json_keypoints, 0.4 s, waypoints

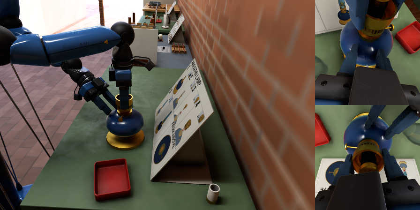R 496 49 971, 0 0 -100, -25 97 0, 59. L 443 73 919, 75 -34 -57, -41 -91 0, 40. Base. Camera 655 -619 1350, -5 86 -50, 100 9 4
{"right": {"points": [496.5, 48.6, 1090.6, 505.9, 10.2, 970.6, 486.5, 86.8, 970.6]}, "left": {"points": [353.4, 112.9, 988.1, 430.7, 45.4, 919.1, 455.3, 100.0, 919.1]}, "base": [0.0, 0.0, 0.000]}

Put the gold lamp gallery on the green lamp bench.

{"right": {"points": [496.7, 47.0, 1171.8, 504.6, 14.6, 1051.8, 489.2, 80.0, 1051.9]}, "left": {"points": [354.9, 112.6, 986.8, 432.3, 45.3, 917.7, 456.8, 100.1, 917.8]}, "base": [-0.1, 0.2, 0.000]}
